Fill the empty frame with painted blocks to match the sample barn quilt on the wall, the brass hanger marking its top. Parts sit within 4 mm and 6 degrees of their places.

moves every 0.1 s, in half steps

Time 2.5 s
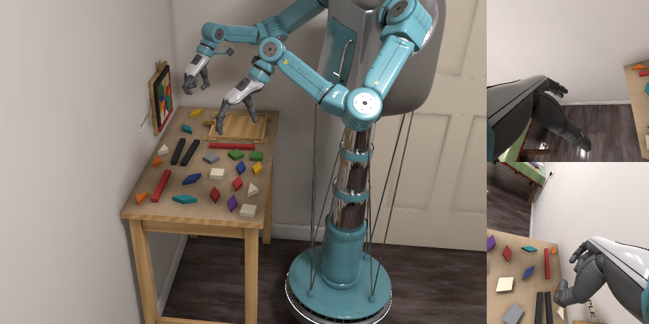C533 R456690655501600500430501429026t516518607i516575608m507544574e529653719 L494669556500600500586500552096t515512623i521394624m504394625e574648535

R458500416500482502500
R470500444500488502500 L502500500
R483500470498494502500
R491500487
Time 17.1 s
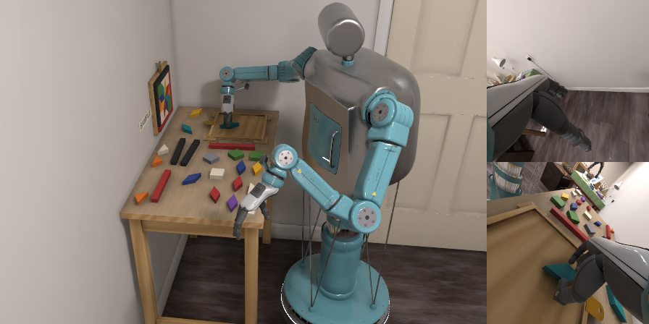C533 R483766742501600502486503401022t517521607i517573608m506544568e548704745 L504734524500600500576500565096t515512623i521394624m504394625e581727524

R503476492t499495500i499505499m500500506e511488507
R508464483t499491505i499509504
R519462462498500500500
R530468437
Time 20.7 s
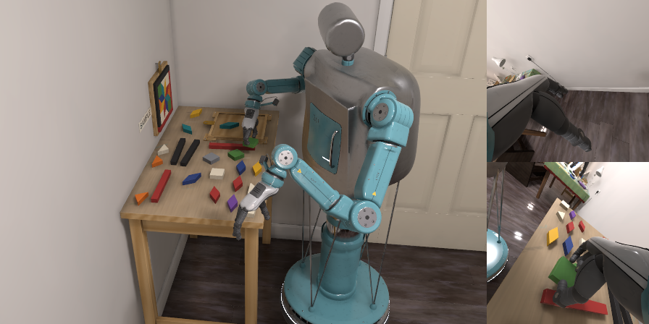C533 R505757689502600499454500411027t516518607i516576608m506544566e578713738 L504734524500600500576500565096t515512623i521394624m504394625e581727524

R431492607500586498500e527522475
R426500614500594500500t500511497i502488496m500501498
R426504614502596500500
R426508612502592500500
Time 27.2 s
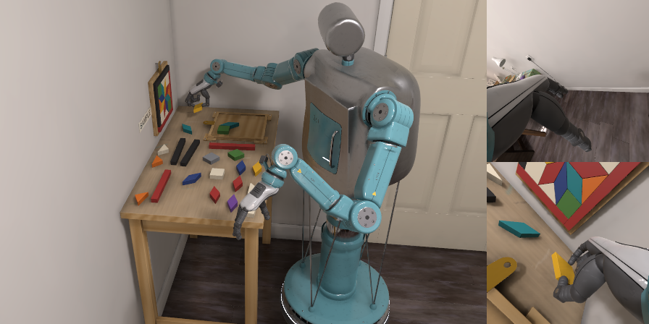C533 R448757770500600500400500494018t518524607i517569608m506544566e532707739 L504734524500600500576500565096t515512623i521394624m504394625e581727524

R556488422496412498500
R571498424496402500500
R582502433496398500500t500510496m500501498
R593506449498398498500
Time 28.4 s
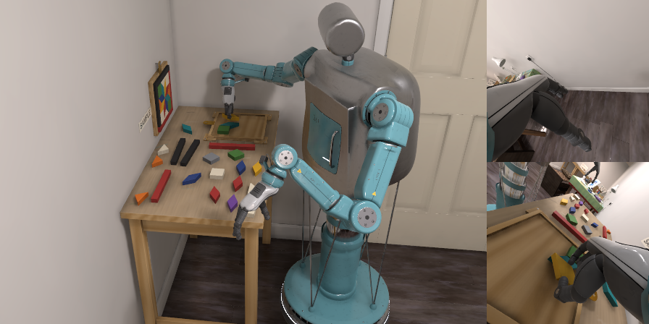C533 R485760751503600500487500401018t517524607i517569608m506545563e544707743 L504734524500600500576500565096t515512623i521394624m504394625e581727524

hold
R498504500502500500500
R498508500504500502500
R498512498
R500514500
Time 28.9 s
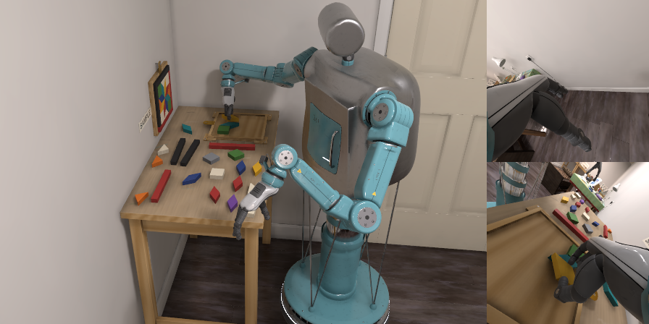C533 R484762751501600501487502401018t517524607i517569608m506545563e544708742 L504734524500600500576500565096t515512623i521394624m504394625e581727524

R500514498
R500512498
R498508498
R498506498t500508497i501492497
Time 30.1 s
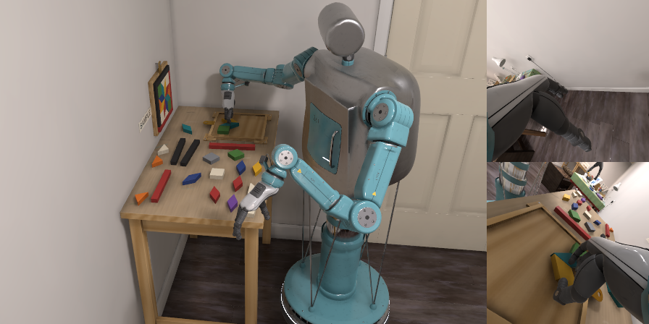C533 R484765750502600501487502401022t517521607i517572608m506544568e544709741 L504734524500600500576500565096t515512623i521394624m504394625e581727524

R500482498t499498499i499503499m500500506
R503472488500496500500
R503466474500490502500t499498500i499503500
R506468448500482502500e521490511
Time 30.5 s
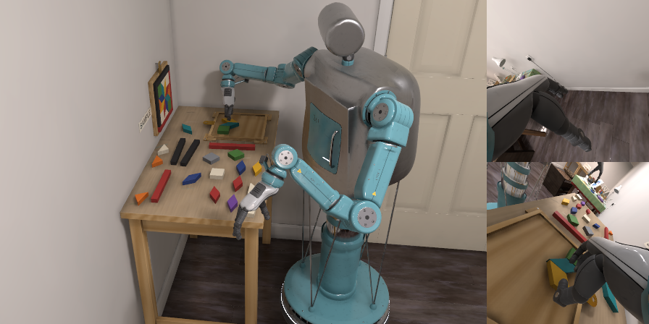C533 R484760747501600502490502400025t516519606i516575607m506544574e546708742 L504734524500600500576500565096t515512623i521394624m504394625e581727524

R509476423498472500500t500499500e521492509
R515488395498462500500e512504501
R517496373498454500500e502496502
R518498363496450500500e488490503
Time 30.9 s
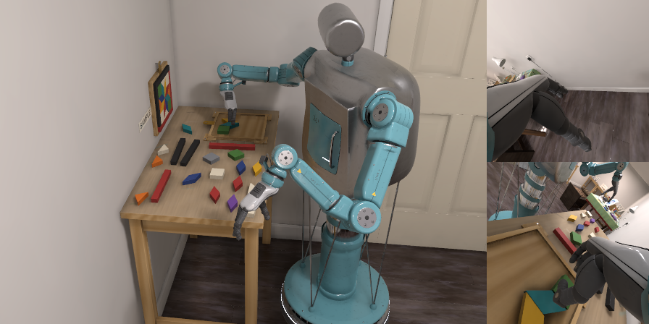C533 R487756726500600502517502401027t516518606i516575608m506544574e549707743 L504734524500600500576500565096t515512623i521394624m504394625e581727524

R519500361496450500500e470496496
R517502361498450500500
R516502363498448500500
R518504363496450500500
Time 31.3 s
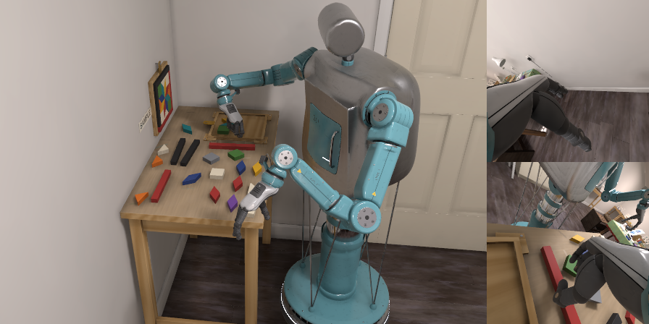C533 R491756696500600502552502415027t516518606i516575608m506544574e539707742 L504734524500600500576500565096t515512623i521394624m504394625e581727524

R518508363496450500500
R516514365498450500500
R513520371498454500500e428552415
R511522395498462500500e443540423
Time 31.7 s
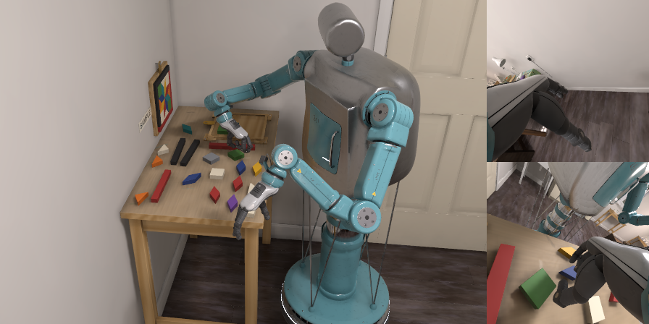C533 R495759668500600501579500439027t516518606i516575608m506544574e523715727 L504734524500600500576500565096t515512623i521394624m504394625e581727524

R509522425498472500500e458522443
R505520454498484500500e476508467
R503518478500492502500e488502484
R501510492e497500496
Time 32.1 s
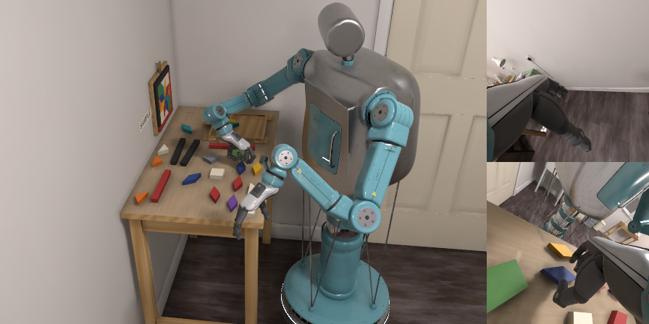C533 R496764657500600501587501451027t516518606i516575608m506544574e517718719 L504734524500600500576500565096t515512623i521394624m504394625e581727524

R500504498498500500500
hold
R500500500
R500500500
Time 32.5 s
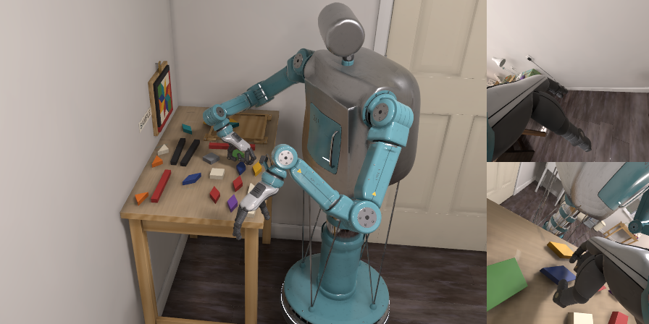C533 R496764656500600500587500451027t516518606i516575608m506544574e517718719 L504734524500600500576500565096t515512623i521394624m504394625e581727524

R500506500
R500514500t500502500i500498500
R500516500i500497499
R500516500i500498500
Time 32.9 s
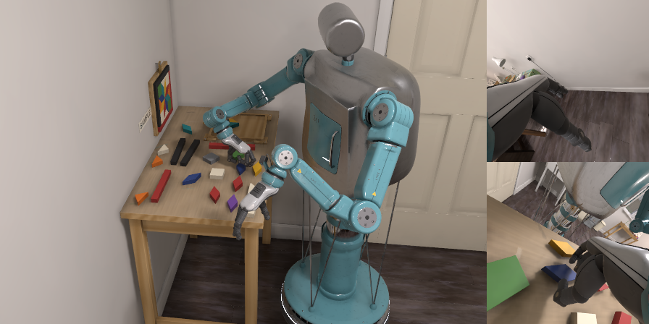C533 R496767656500600500587500451024t516520606i516573607m506544574e517719718 L504734524500600500576500565096t515512623i521394624m504394625e581727524

R500512500t501506500i501495500
R500508500t502510500
Ri500495500
Rt500503500i500498500
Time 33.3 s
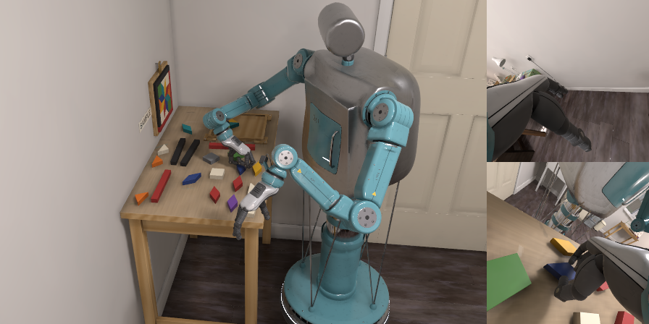C533 R496768656500600500587500451017t517525607i517571608m506544574e518719718 L504734524500600500576500565096t515512623i521394624m504394625e581727524

Rt499499499i500496499
Rt499503498i501492497m500500497
R500498500t500507496i502489495
R500490500i502491496m500500497
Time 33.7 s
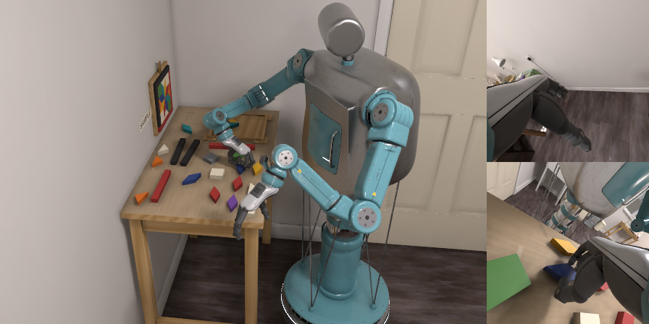C533 R496768656500600500587500451018t517524607i517569608m506544571e518719718 L504734524500600500576500565096t515512623i521394624m504394625e581727524

R500478502t501511496i502489496m500500497
R499462512500502500500m500500497
R497452526502504500500m500500497
R494456552502508498500m500500497
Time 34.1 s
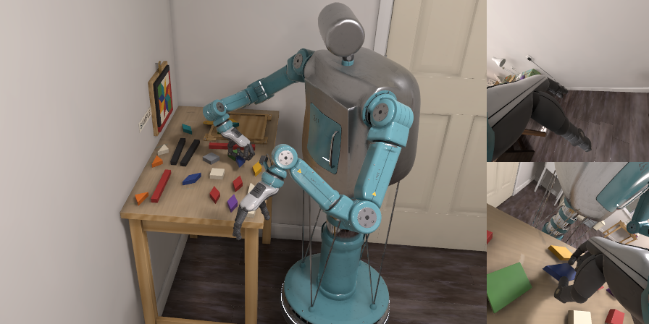C533 R496760660500600501586501449018t517524607i517569608m506544568e517716721 L504734524500600500576500565096t515512623i521394624m504394625e581727524

R493466576502512498500
R492480604502514498500m500500497
R489492626502518498500
R486498635500520498500
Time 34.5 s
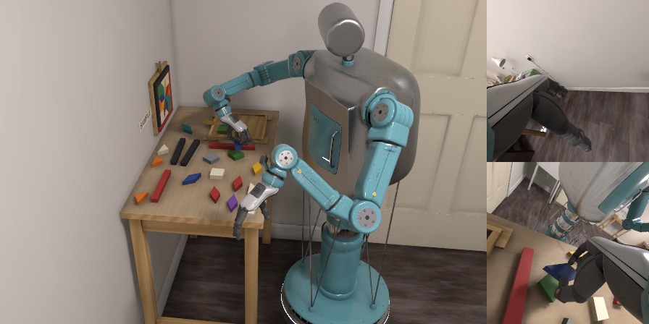C533 R494756684501600502579500439018t517524607i517569608m506544565e524703737 L504734524500600500576500565096t515512623i521394624m504394625e581727524

R488500632500520498500m500501498
R489500613500516500500
R491500592502512500500e521446525
R492502584502512500500
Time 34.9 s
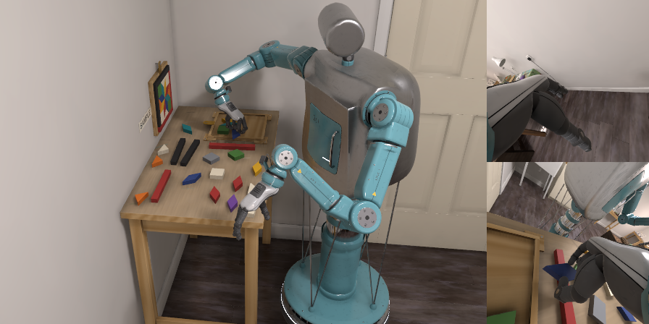C533 R491756707502600502572500430018t517524607i517569608m506545563e530685746 L504734524500600500576500565096t515512623i521394624m504394625e581727524

R492508600502516500500
R490510618502518500500
R493512606502516498500
R495512580502510498500
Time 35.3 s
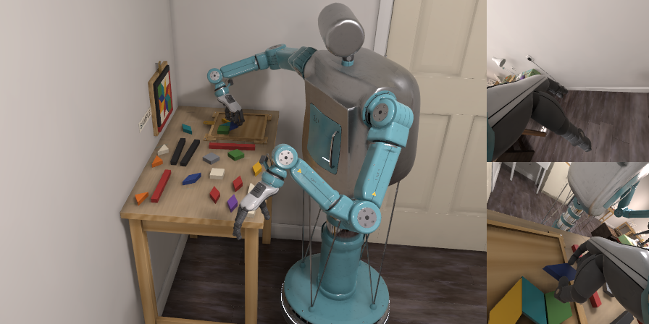C533 R489758729502600501563500422018t517524607i517569608m506545563e536689748 L504734525500600500576500565096t515512623i521394624m504394625e581727524

R496510550502506500500e496494500
R499510526502504500500
R501508512
hold
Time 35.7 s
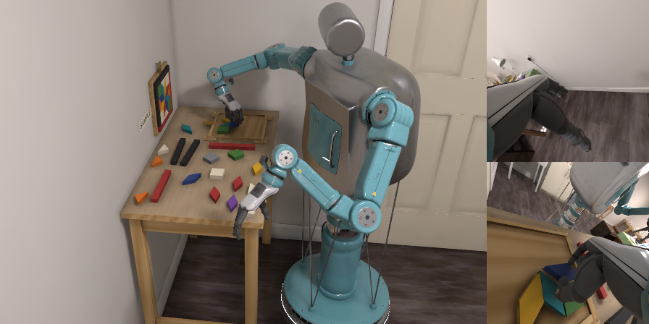C533 R489760734502600501561500421018t517524607i517569608m506545563e535688748 L504734524500600500576500565096t515512623i521394624m504394625e581727524

hold
hold
R502504498502504500500
R502510496502506500500
R502514498
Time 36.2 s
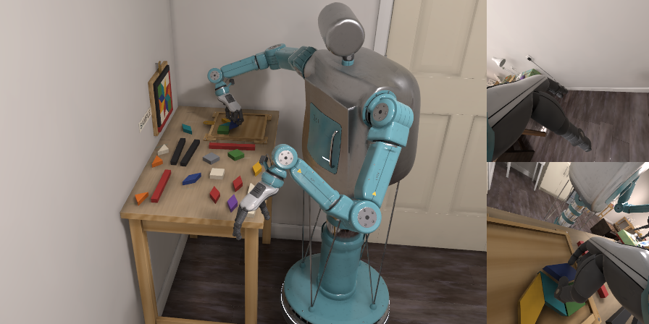C533 R489761734502600503559501419018t517524607i517569608m506545563e536689748 L504734524500600500576500565096t515512623i521394624m504394625e581727524

R500516500
R498516500
R498512502
R498508502
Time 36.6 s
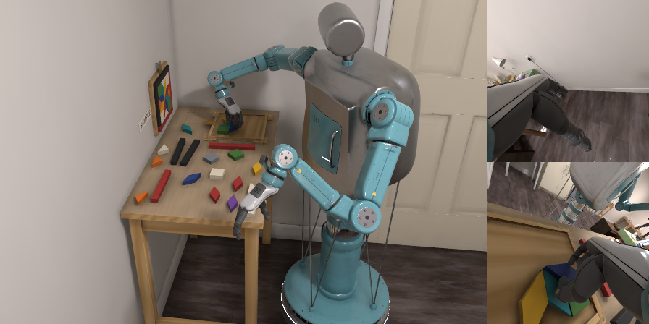C533 R489764734502600502559501419018t517524607i517569608m506545563e535690747 L504734524500600500576500565096t515512623i521394624m504394625e581727524

R498506502t501508497i501492497
R500506500t500503499i500497499
R500504500t500499500i500501500
Rt499498500
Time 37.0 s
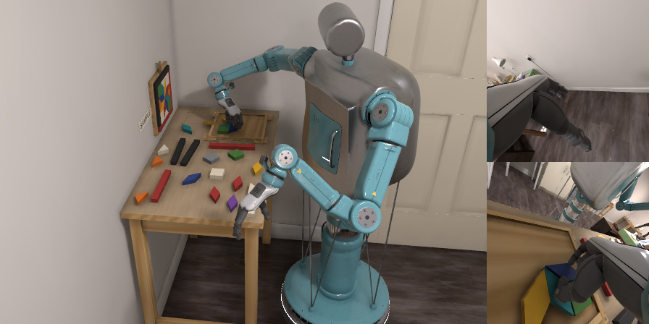C533 R489765734502600502559501419018t517524607i517569608m506545563e534690747 L504734524500600500576500565096t515512623i521394624m504394625e581727524

Rt499497500i500502500
Rt500498500i500503500m500499503
Rm500499506
R500498500
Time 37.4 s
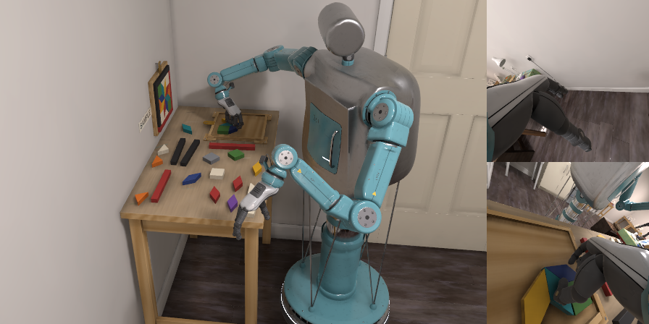C533 R489765734502600503559501419022t516521607i517572608m506544566e534690747 L504734524500600500576500565096t515512623i521394624m504394625e581727524

R500492500i499501500m500500506
R500482498t500498500i499503500m500500506
R503472488500498502500t499497500
R509468473498496502500
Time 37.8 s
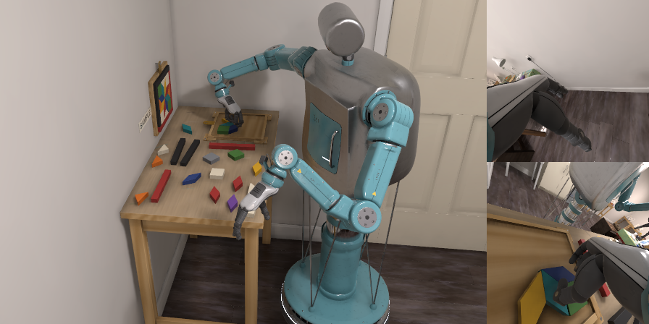C533 R489761733501600502559502420025t517519607i516574608m506544573e536689748 L504734524500600500576500565096t515512623i521394624m504394625e581727524

R516470448498494502500t500499500
R523476422498490502500
R531486393498486500500e512500503
R535496371498484500500e492496499
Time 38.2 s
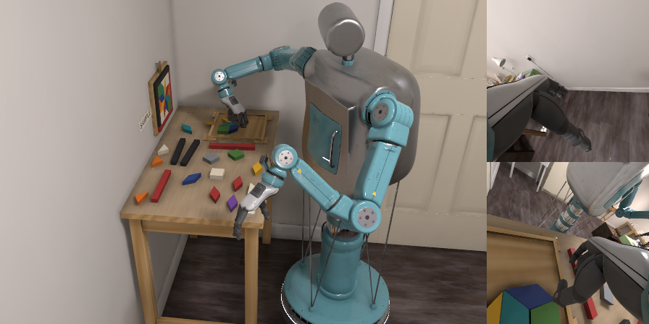C533 R494756717499600502565502424026t516518607i516575608m506544574e540690749 L504734524500600500576500565096t515512623i521394624m504394625e581727524

R539500362498482500500e466484494
R536500363498482500500e443466489
R531502393498486500500e443466487
R523504424496492500500e469506486
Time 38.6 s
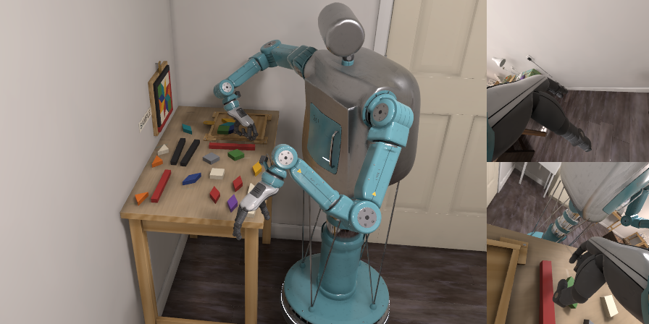C533 R501756690499600502574502433026t516518607i516575608m506544574e530684747 L504734524500600500576500565096t515512623i521394624m504394625e581727524

R519506438496494500500e496558483
R517504438498492500500e497576475
R521510422498490500500
R529518395500486500500
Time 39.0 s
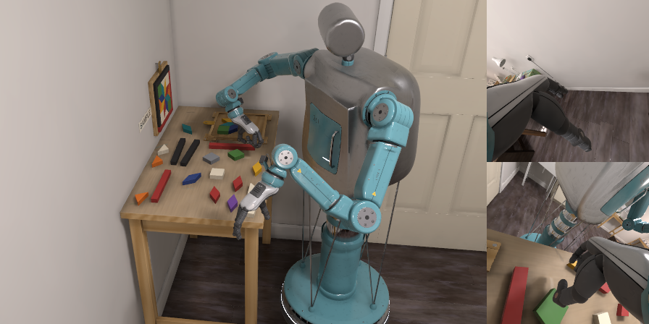C533 R506758675500600501578501438026t516518607i516575608m506544574e528699741 L504734524500600500576500565096t515512623i521394624m504394625e581727524

R529522389500486500500
R523520408500488500500
R517520440498492500500
R510520467
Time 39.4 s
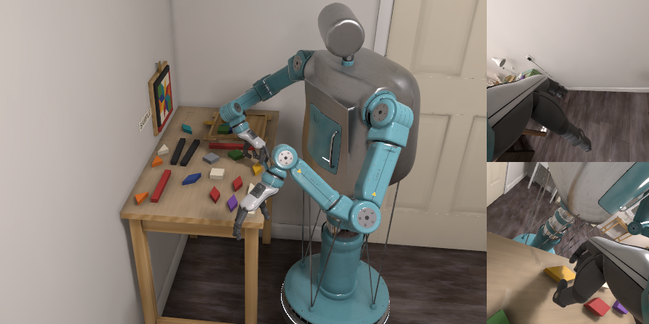C533 R511762656500600501583501445026t516518607i516575608m506544574e523716727 L504734524500600500576500565096t515512623i521394624m504394625e581727524

R506516485
R503508494500500500500
hold
hold
